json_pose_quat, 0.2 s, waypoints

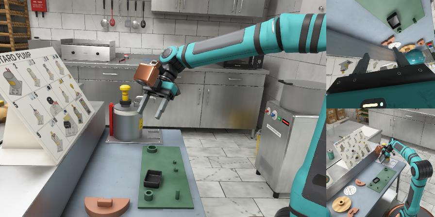R 413 -371 209, 53 35 -77, -56 83 -1, 66. Camera 666 336 469, -38 -87 -31, -92 38 5
{"arm": {"position": [0.413, -0.371, 0.209], "rotation": [0.323, -0.274, 0.901, 0.095], "gripper": 0.066}}

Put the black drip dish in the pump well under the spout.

{"arm": {"position": [0.417, -0.315, 0.187], "rotation": [0.357, -0.355, 0.851, 0.149]}}
